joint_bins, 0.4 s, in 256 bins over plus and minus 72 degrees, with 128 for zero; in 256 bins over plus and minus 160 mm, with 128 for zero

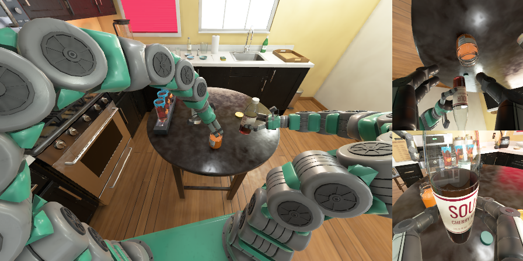R joints 40 8 27 26 17 25 -29, 497 -394 132, 54 78 -33, 82 -57 0, 45, tips 0 -32 145, 12 29 145, -12 31 145. L joints -47 2 12 25 -9 17 -129, 444 -187 185, 12 -46 -88, 99 15 6, 65, tips 0 42 146, 12 -40 147, -12 -40 147. Camera 30 -16 590, 70 -14 -70, -20 -98 0

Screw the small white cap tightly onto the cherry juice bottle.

111 130 129 123 139 126 134 61 128 128 128 128 128 128 128 128 128 147 127 141 137 119 114 119 155 128 132 128 128 123 128 128 123 128
